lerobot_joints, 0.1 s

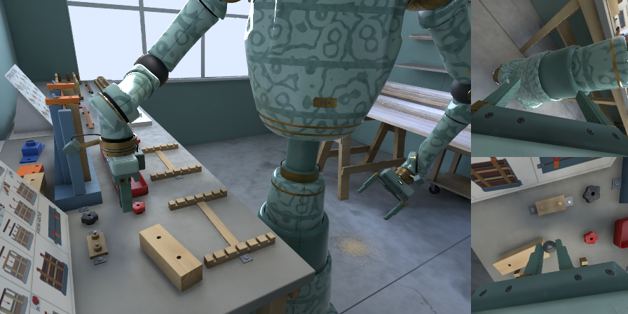R joints -8 42 2 99 75 -106 98, 307 -450 908, 0 -1 -100, -86 -50 1, 25. L joints 1 46 -111 57 -112 -62 38, -7 276 738, 30 -72 -62, -45 -68 58, 110. Torso joints 500. Base. Camera 849 -226 1258, -92 2 -39, 0 100 4
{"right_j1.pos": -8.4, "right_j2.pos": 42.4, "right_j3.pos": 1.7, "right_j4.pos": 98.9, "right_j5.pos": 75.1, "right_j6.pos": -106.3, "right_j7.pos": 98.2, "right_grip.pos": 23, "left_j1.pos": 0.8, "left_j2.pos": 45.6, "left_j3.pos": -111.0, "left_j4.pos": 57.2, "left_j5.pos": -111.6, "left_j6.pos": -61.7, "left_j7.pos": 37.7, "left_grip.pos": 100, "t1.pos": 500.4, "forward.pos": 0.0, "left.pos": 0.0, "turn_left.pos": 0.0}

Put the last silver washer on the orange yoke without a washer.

{"right_j1.pos": -8.5, "right_j2.pos": 42.4, "right_j3.pos": 1.8, "right_j4.pos": 98.8, "right_j5.pos": 75.1, "right_j6.pos": -106.1, "right_j7.pos": 97.9, "right_grip.pos": 0, "left_j1.pos": 0.8, "left_j2.pos": 45.7, "left_j3.pos": -110.9, "left_j4.pos": 57.4, "left_j5.pos": -111.6, "left_j6.pos": -61.6, "left_j7.pos": 37.5, "left_grip.pos": 100, "t1.pos": 500.4, "forward.pos": -2.2, "left.pos": -3.1, "turn_left.pos": -2.3}
